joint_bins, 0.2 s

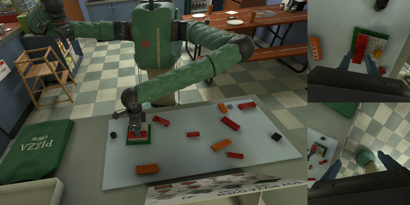R joints 115 65 -84 121 -65 108 -87, 577 -325 385, 0 0 -100, -52 -85 0, 110. L joints 101 30 -107 96 98 -78 -15, 813 56 80, 0 0 -100, -98 -20 0, 41. Torso joints 575. Base. Camera 1290 278 715, -72 -20 -66, -20 98 -8

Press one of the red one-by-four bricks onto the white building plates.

128 128 128 128 128 128 128 255 130 141 128 137 127 126 125 96 128 128 128 128
